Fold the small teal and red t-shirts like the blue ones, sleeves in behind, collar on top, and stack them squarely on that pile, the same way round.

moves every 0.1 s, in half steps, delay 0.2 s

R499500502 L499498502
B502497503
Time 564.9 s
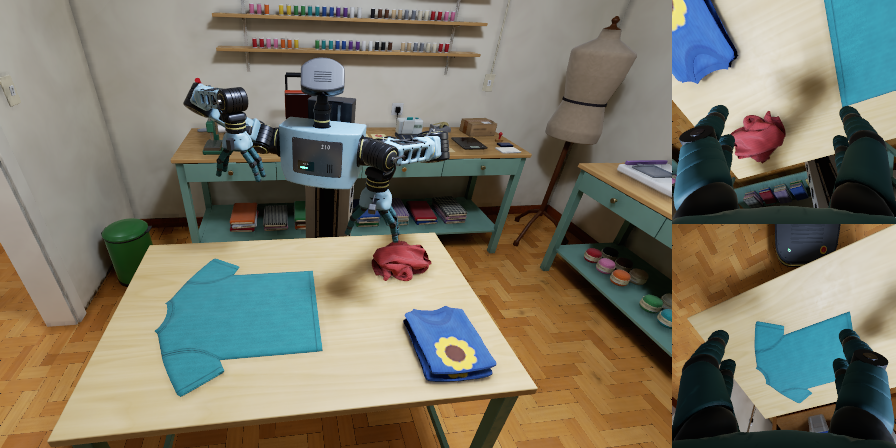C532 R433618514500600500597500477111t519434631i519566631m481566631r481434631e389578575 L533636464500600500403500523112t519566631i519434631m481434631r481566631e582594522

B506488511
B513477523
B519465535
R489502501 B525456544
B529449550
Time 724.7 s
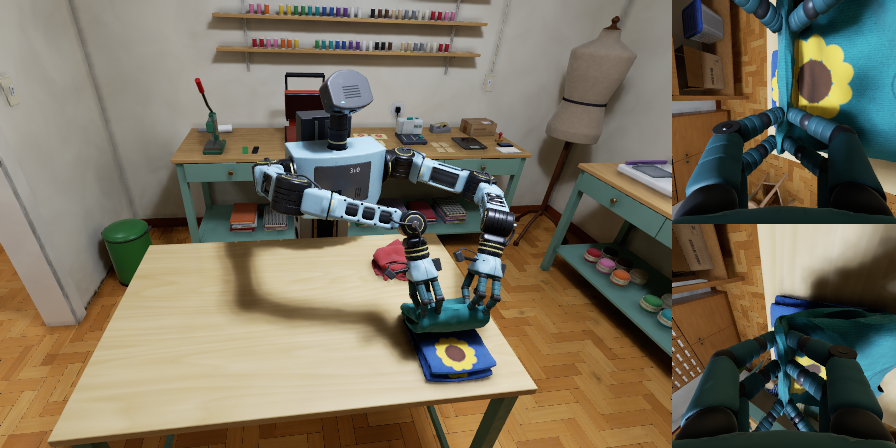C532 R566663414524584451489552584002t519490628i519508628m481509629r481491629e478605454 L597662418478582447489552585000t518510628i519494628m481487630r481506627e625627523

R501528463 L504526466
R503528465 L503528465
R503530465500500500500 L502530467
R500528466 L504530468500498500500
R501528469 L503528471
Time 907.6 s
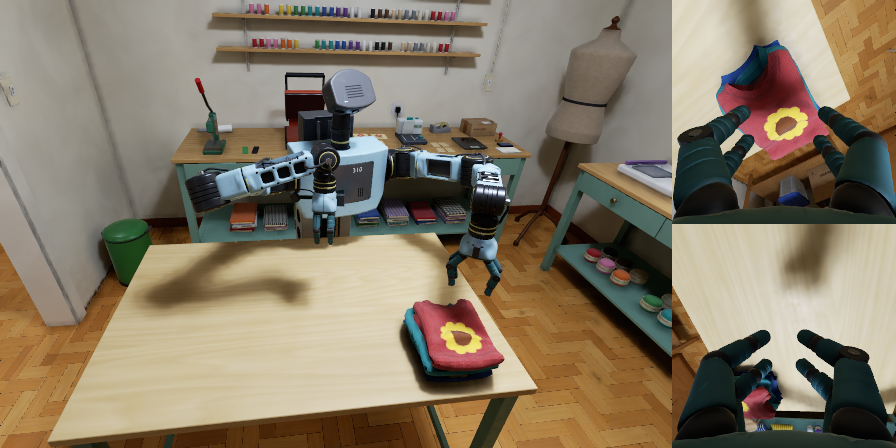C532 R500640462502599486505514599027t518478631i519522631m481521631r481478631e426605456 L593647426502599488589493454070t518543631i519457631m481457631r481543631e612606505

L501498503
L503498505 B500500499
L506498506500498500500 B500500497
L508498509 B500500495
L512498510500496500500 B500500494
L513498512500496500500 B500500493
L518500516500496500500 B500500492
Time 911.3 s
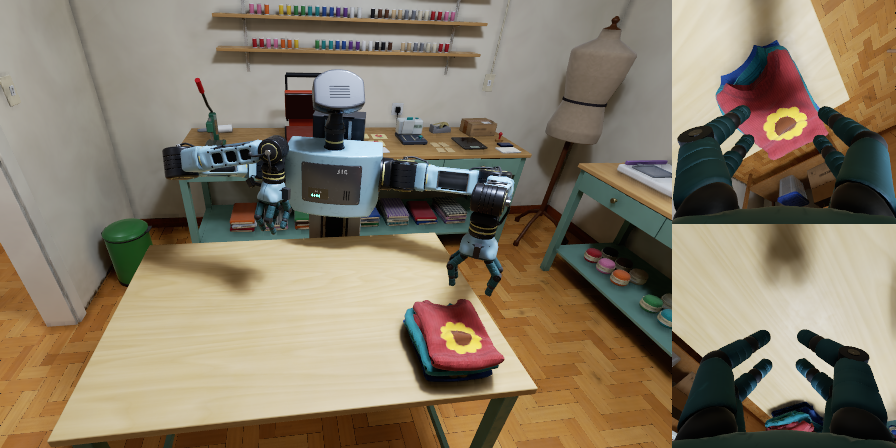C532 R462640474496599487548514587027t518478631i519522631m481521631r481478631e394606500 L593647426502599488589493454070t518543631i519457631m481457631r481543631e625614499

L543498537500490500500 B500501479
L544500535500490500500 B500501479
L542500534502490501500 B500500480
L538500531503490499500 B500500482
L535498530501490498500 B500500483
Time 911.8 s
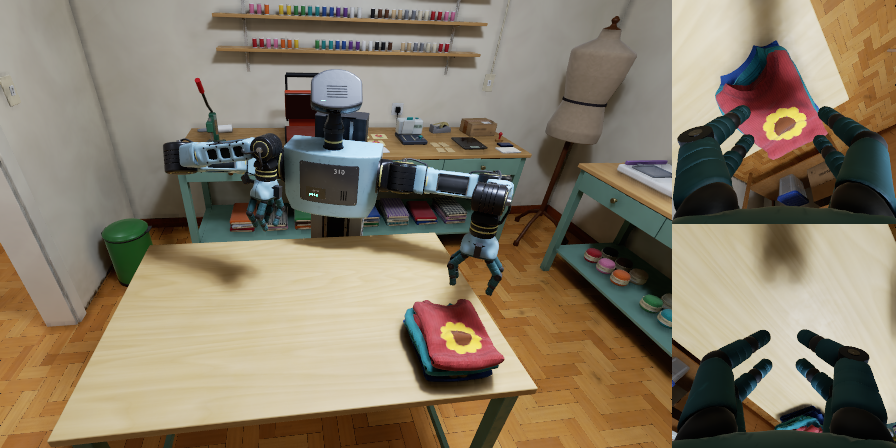C532 R456640477495599487554514583027t518478631i519522631m481521631r481478631e390606509 L593647426501599487589493454070t518543631i519457631m481457631r481543631e625617498

L533498529501492498500 B500500483
L533498527500492500500 B500500484
L530498526500494500500 B500500486
L526498523500494500500 B500501488
L523498520500494500500 B500500489
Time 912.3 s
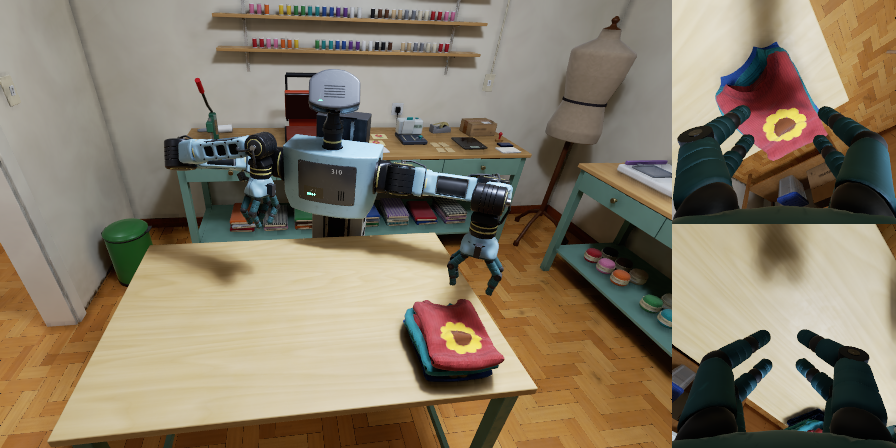C532 R452640481494599488559514579027t518478631i519522631m481521631r481478631e387606516 L593647426502599488589493455070t518543631i519457631m481457631r481543631e624619497

L520498517500494500500 B500500490
L516498516 B500500492
L512498514501496498500 B500501493
L513500512 B500500495
L510500509 B500500496
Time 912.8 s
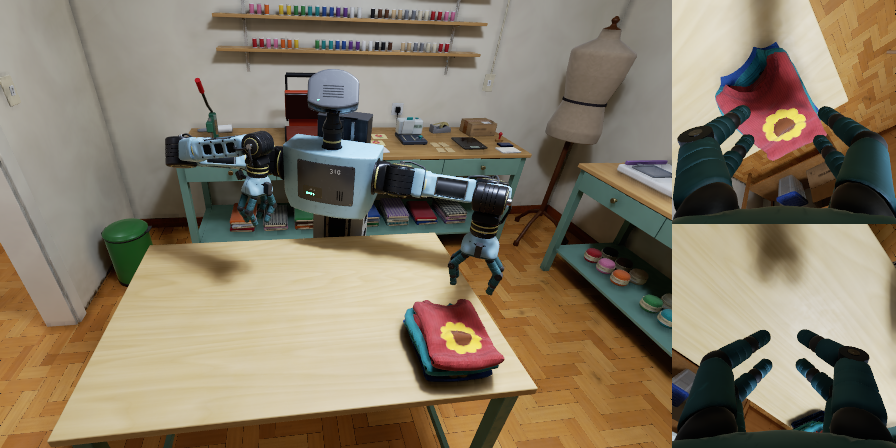C532 R449640482493599488562514577027t518478631i519522631m481521631r481478631e386606521 L594647427502599488589493455070t518543631i519457631m481457631r481543631e624621497

L505498506500498500500
hold
hold
Lt500501500i500499500m500499500r500501500
L499500491500498500500t500512500i500487500m500487500r500513500
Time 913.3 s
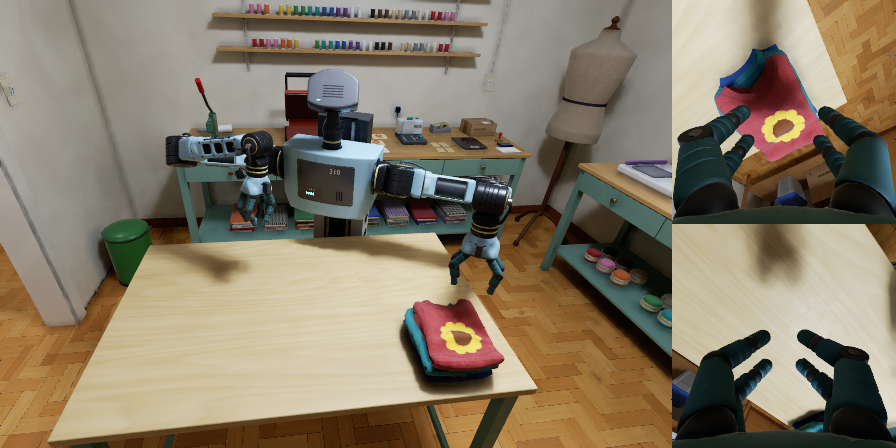C532 R449640483493599488563514577027t518478631i519522631m481521631r481478631e386606522 L594647427502599488589493455070t518543631i519457631m481457631r481543631e624621497

L496500478500494500500
L492502451499486502500
L489506427499478504500
L489512402499468504500
L488518385499462504500
L488524379497458503500
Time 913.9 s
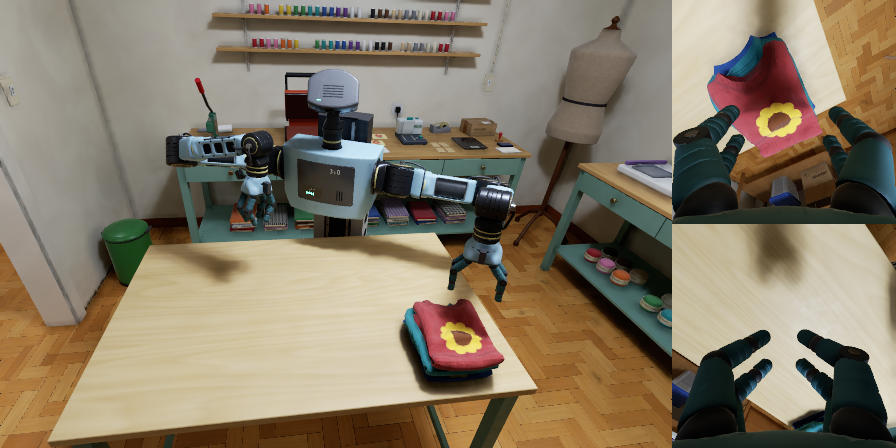C532 R449640483493599488563514577027t518478631i519522631m481521631r481478631e386606522 L594648420502599488592494461094t518555631i519445631m481445631r481555631e622619492

L488528379496458505500
L489532381494460505500
L490536384496464505500e419486412
L492544386495466503500
L492552393496468501500
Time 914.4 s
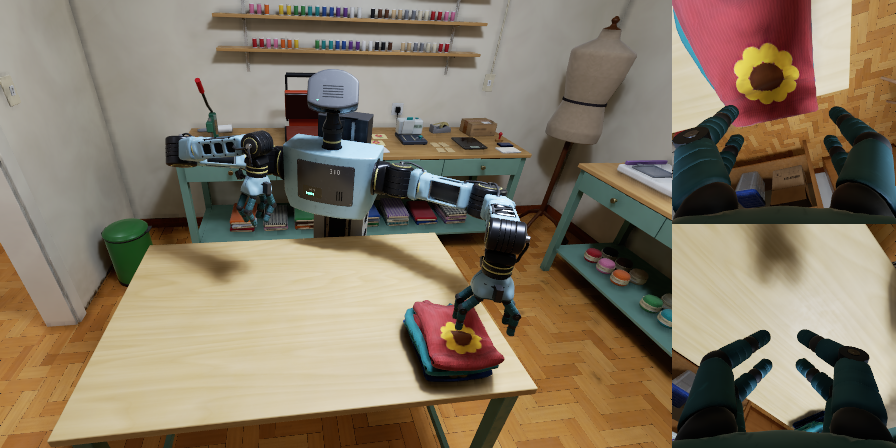C532 R449640483493599488563514577027t518478631i519522631m481521631r481478631e386605522 L591653395501599489599498489094t518555631i519445631m481445631r481555631e610615473

L494560419496474501500
L495568448496480501500
L498576474496486501500
L501582490
L501582496
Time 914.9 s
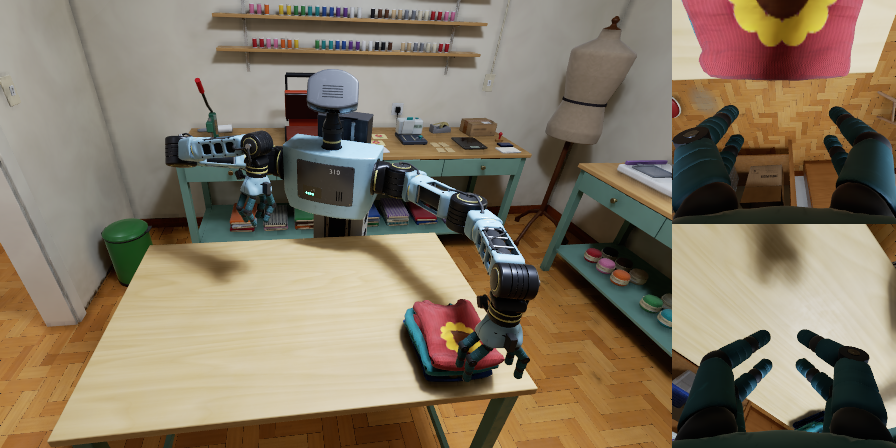C532 R448640483493599488563514577027t518478631i519522631m481521631r481478631e386605522 L590665375501599489600500510094t518555631i519445631m481445631r481555631e591616458

L500576500
L500560500
L499540502
L499522504
hold
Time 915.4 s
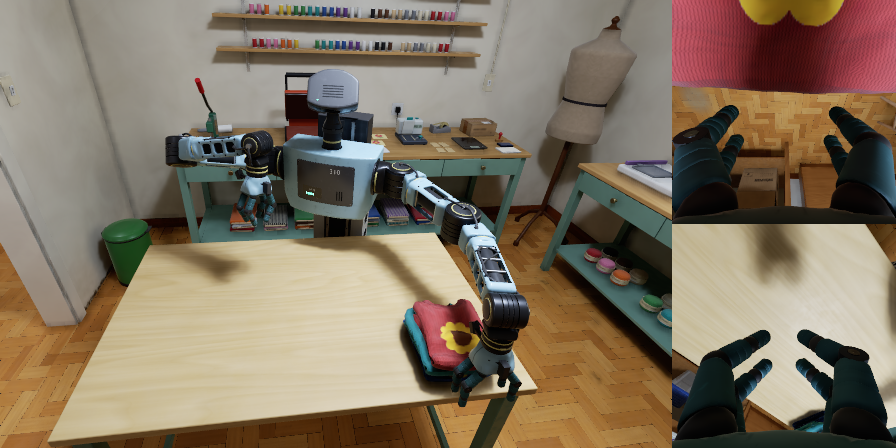C532 R449640483493599488563514577027t518478631i519522631m481521631r481478631e386605522 L590681373501599488599500513094t518555631i519445631m481445631r481555631e589623457

hold
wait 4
L497496503
hold
L497496503
hold
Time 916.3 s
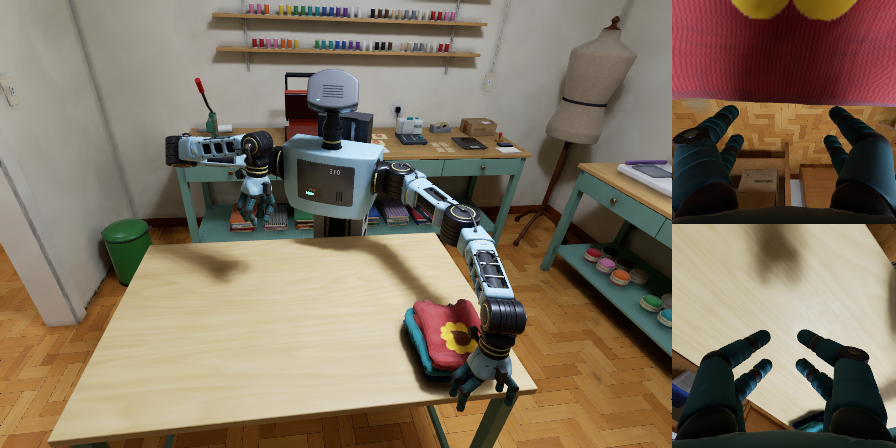C532 R449640483493599488563514577027t518478631i519522631m481521631r481478631e386605522 L590684373501599488599500513094t518555631i519445631m481445631r481555631e589624457

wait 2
L498498506
L498498508
L496498511
L498498514
L499498516
L497498516
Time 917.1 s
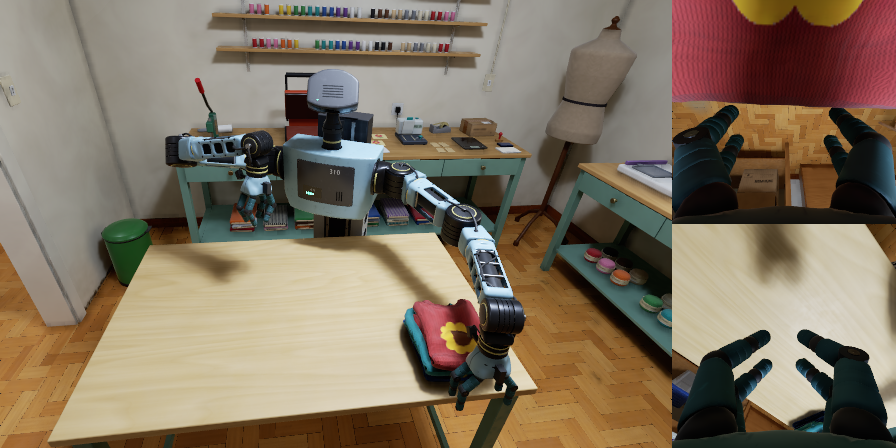C532 R449640483493599488563514577027t518478631i519522631m481521631r481478631e386605522 L589684373502599487599500513094t518555631i519445631m481445631r481555631e590624457

L497498516
L495496515
L497496516
L497496516
L497498516e512494508
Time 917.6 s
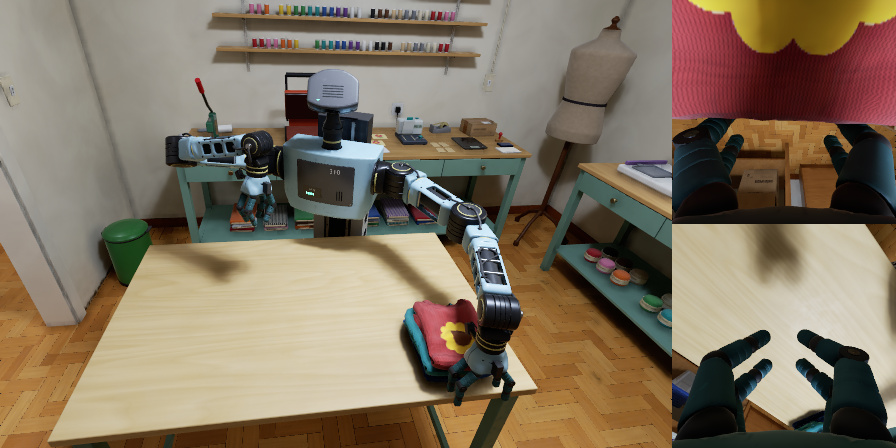C532 R449640483493599488563514577027t518478631i519522631m481521631r481478631e386605522 L589684376502599487599500513094t518555631i519445631m481445631r481555631e595624460

L497498516e511492506
L497498516
L498498514
L498498514
hold
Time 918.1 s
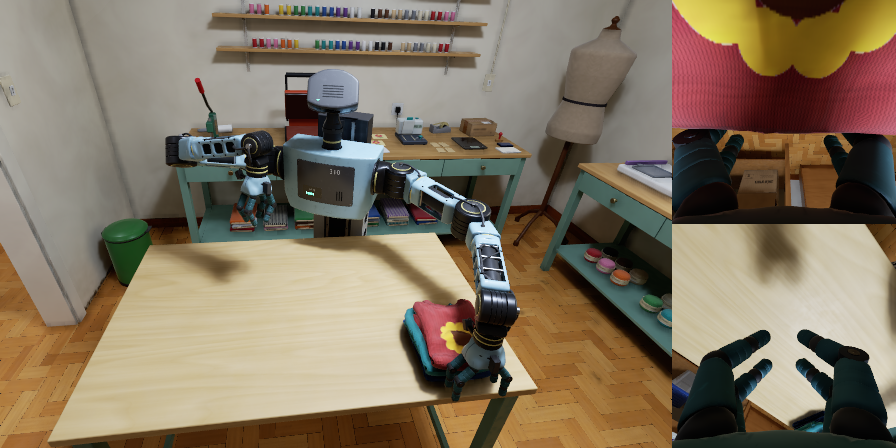C532 R449640483493599488563514577027t518478631i519522631m481521631r481478631e386606522 L589684379502599487599500513094t518555631i519445631m481445631r481555631e598623462

L500498508
hold
L498498506
hold
hold
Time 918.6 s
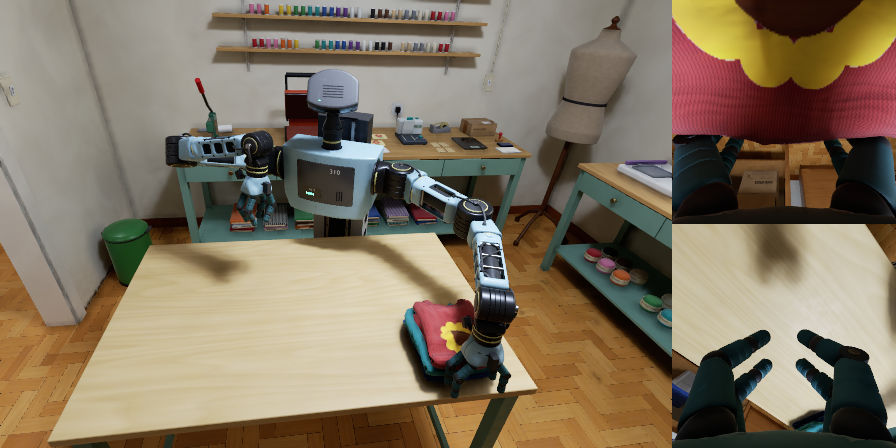C532 R449640483493599488563514577027t518478631i519522631m481521631r481478631e386606522 L589684380502599487599500513094t518555631i519445631m481445631r481555631e600623463

hold
L499498504
L498498508
L498498512
L498498514
L498496514
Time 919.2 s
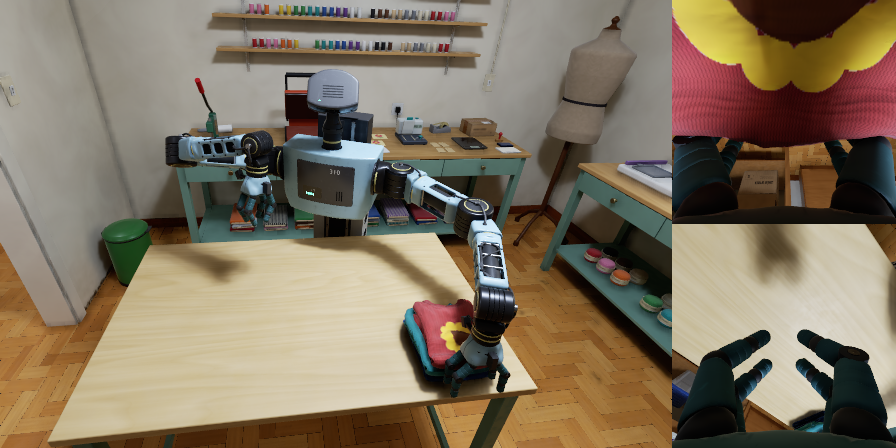C532 R449640483493599488563514577027t518478631i519522631m481521631r481478631e386606522 L588684381501599488599500513094t518555631i519445631m481445631r481555631e600623463

L498498512
hold
L498498506
hold
hold
